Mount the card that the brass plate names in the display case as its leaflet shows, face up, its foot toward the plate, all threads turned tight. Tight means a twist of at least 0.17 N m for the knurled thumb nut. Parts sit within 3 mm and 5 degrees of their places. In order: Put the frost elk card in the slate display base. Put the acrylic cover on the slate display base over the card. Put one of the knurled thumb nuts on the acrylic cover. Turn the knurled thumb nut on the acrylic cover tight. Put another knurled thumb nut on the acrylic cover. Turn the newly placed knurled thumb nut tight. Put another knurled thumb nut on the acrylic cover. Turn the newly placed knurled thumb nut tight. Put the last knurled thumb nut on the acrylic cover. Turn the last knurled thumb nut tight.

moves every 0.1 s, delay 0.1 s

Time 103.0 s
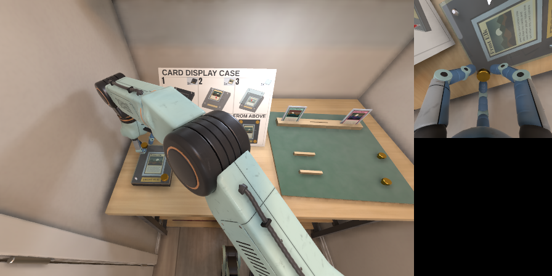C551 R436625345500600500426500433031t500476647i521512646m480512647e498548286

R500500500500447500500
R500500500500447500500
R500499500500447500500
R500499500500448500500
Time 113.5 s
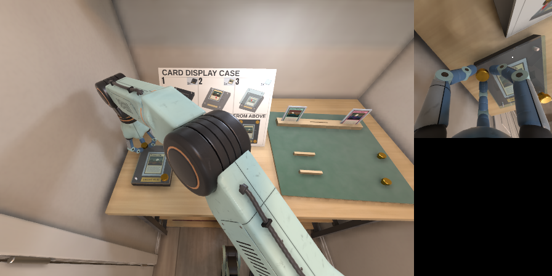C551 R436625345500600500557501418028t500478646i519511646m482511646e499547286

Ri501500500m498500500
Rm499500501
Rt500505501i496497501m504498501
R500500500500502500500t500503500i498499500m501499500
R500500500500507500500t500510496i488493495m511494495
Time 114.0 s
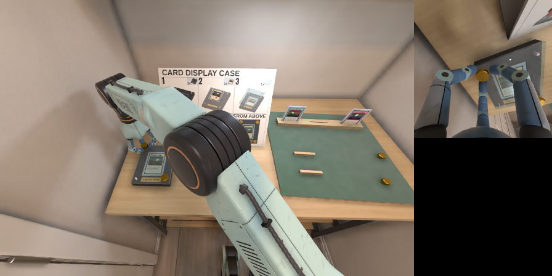C551 R436625345500600501560501420026t500479647i518511647m481511647e499547286

R499500499500525500500t500501500i495497500m505498500
R499500499500544500500i501500500m499501500
R499499500500552500500t500509496i489495494m509494495
R499500500500553500500t500519490i478489486m519487487
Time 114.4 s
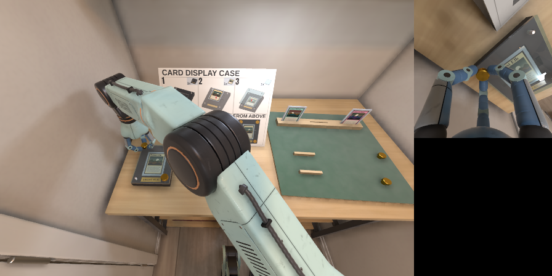C551 R436625345500600500517500401023t500480647i517509647m484510646e498547286

R500500500500554500500t500523487i472486481m525484482
R500500499500553500500m524484483
R500500499500554500500
R500499500500554500500
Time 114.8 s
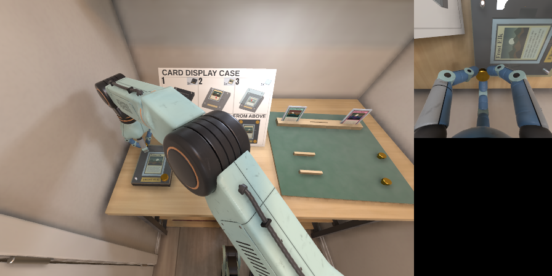C551 R436625345499600500440500420018t500483646i515508645m485509645e498548286

R500499500500554500500
R500499500500554500500
R500499500500554500500
R500500499500554500500
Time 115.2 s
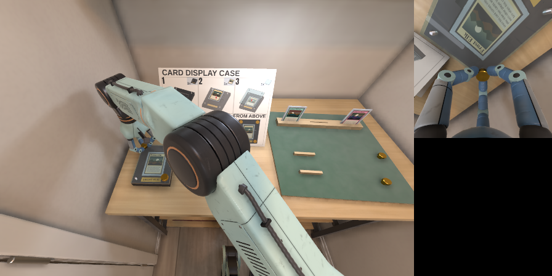C551 R436625345499600500400499491018t500483646i515508645m485509645e498548286

R500500499500553500500
R500499500500553500500
R500499500500549500500
R500500499500544500500
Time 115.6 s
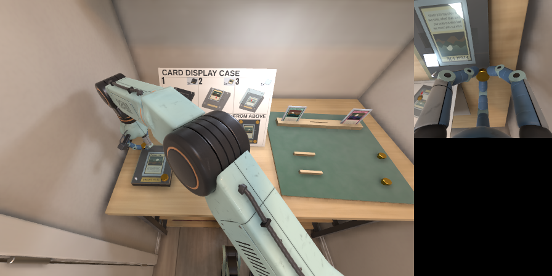C551 R436625345499600500424500565018t500483646i515508645m485509645e498548286

R500500499500539500500
R500499499500534500500
R500499499501528500500
R500500499501521500500
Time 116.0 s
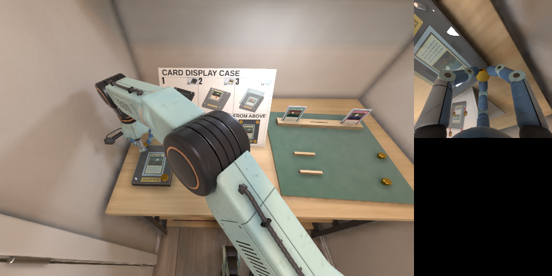C551 R436625345499600500471500596018t500483645i515508645m485509645e498548286

R500499499500512500500i473487482m523483484
hold
R499500500500501500500
hold
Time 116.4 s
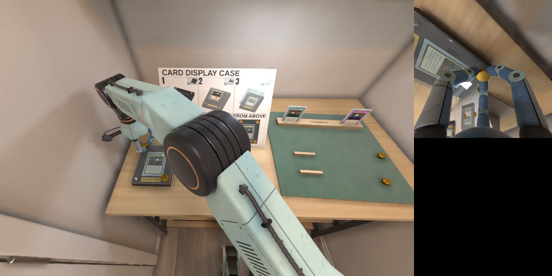C551 R436625345500600501486499599018t500483645i515508645m485510645e498547286

hold
R500499500t500516492i478491487m518486488
R500499500500495500500t500505498i492497497m506495497
R500500500500477500500t500499500i501500500m499500500
R501500500499458500500t500497500i503501500m498502500
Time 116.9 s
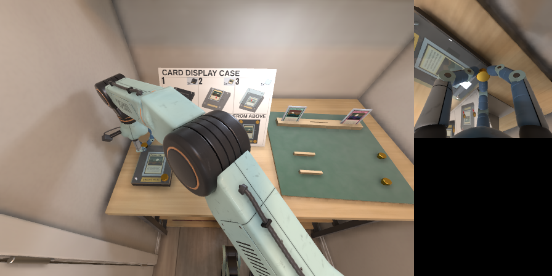C551 R436625345500600501483499599019t500483646i515508645m485509645e498547286

R501500500499449500500t500497500i504501500m498502500
R501500501500448500500
R501500500500448500500t500499500m499501500
R500500500500449500500t500498500i501501500m499501500
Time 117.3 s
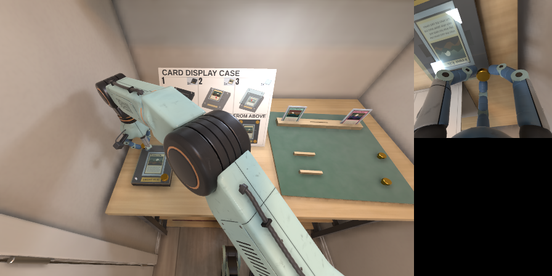C551 R436625345499600500423499564026t500479646i519510646m482511646e499547286

R500500500500448500500t500498500i501501500m498501500
R500500500500448500500t500498501i501502501m498501501
R500500500500449499500t500498501i501502501
R500500500500452499500m498500501
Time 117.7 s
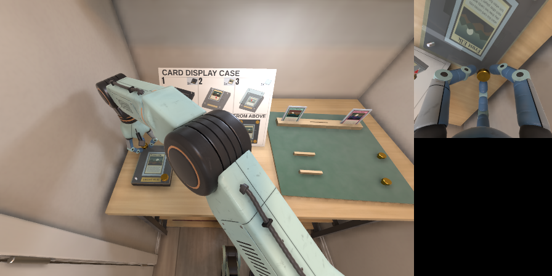C551 R436625345499600500401499490029t500477646i520511646m481512646e499547286

R500500500500470500500t500499500
Ri501500500
hold
hold
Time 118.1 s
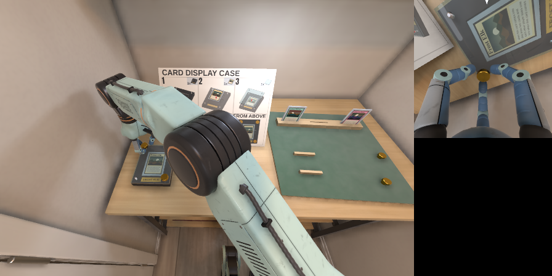C551 R436625345500600500416500446032t500476647i520512647m479512647e499547286

Rt500511500i490494500m510495500
Rt500506498i493496497m507496497
Rt500504500i496498500m504498500
Rt500503499i496498498m504498498
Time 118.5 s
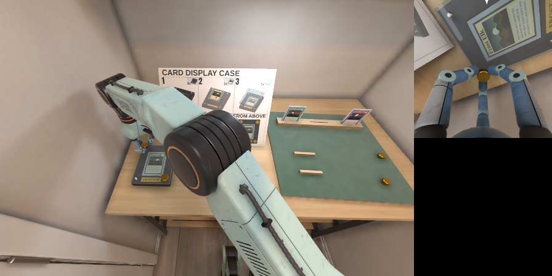C551 R436625345500600500415500447022t500482646i517509647m483510647e499547286

R500499500t500512496i485491493m515492493
Rt500520490i474485484m526485484
Rt500523487i471483479m529483479
Ri471484480
R500499500500503500500i471485480m528484480
R499499500500508500500
R499499500500514500500
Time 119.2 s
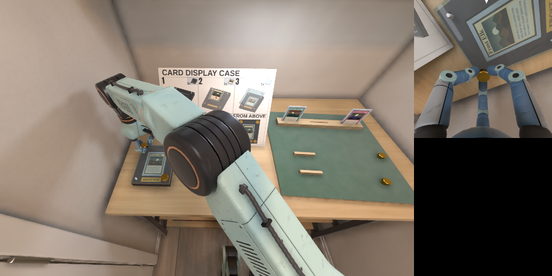C551 R436625345500600500414500448018t500484646i515508646m484509646e499548286

R499499500500521500500
R499499500500525500500
R499499500500527500500i469488480m525482481
R498499499500527501500i468490479m524481481
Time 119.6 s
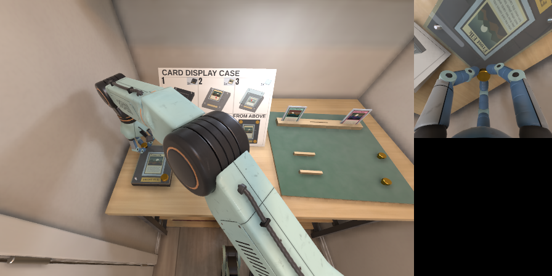C551 R436625345500600500403500475018t500484646i517505646m487511646e498548286

R498499499500526501500
R499499500500526500500i466493479m522478481
R499499500500526500500
R499499500501522500500i465495480m520475481
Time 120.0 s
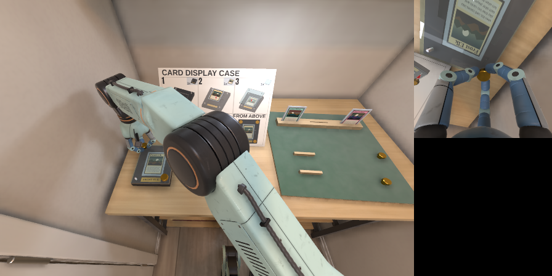C551 R436625345500600500401500515018t500484646i518503646m489513646e498548286

R499499500501516500500
R499499500500511501500t501522487i465496479m519473481
R500500500500498500500t501522487i465497479
hold
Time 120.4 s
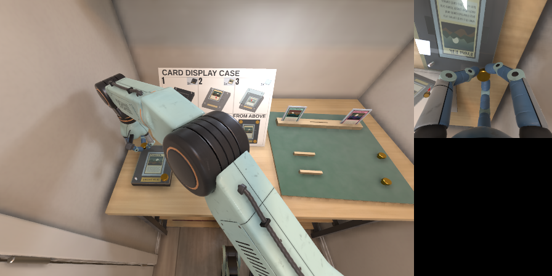C551 R436625345500600500408500539018t500484646i518503646m489513646e498548286

Rt501522487i464498479m519472480
hold
Rt501522487i464498479m519471480
Rt501516492i474494486m518481486
Rt500505498i492499497m505493497
R500497501t500499500i501501500m499501500
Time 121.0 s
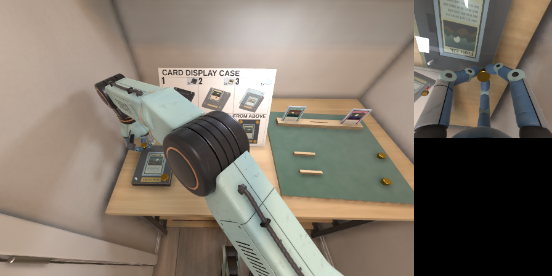C551 R436625345500600500406500533018t500484646i517504646m488513646e498548286

R500490500t500497500i502502500m497501500
R502482500t500495500i503504500m495502500
R513473498500501500500t500484500i511511500m485505500
R527471496500503500500t500486500i510510500m487503500
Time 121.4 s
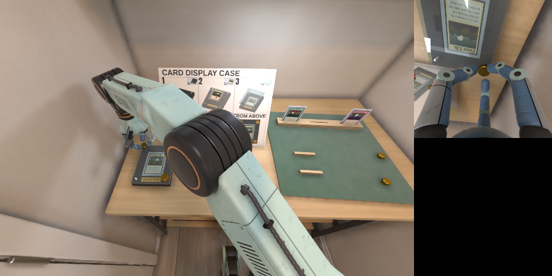C551 R437620345500600501406500534027t500479646i521507646m484515646e499547285

R543481493500504500500t500491500i507508500m490502500
R556492491499504500500m496500500
R561498490499504500500
R562499490500504499500i500501500
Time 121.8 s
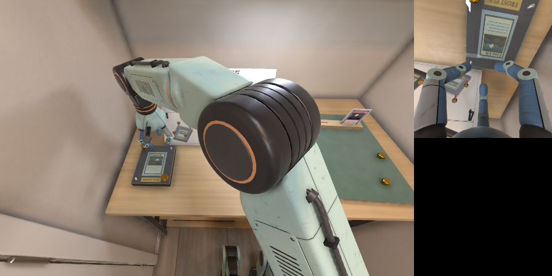C551 R457613342499600501408499539050t500467647i529516646m472517646e512531281

R561499490500504499500
R560498490499504499500
R561499490499504499500
R561499491499504499500m499500500
